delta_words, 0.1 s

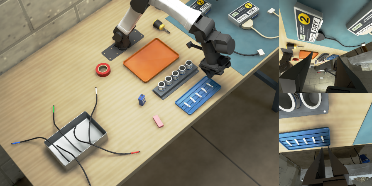R 134 1474 1115, 23 95 -23, 68 1 73, 16. L 160 1409 1484, -17 80 -57, 85 -17 -50, 75. Camera 1538, -8 81 58, 100 10 0

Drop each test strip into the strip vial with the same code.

R right 1 down 2 near 1 tipnear 1 ccw 1
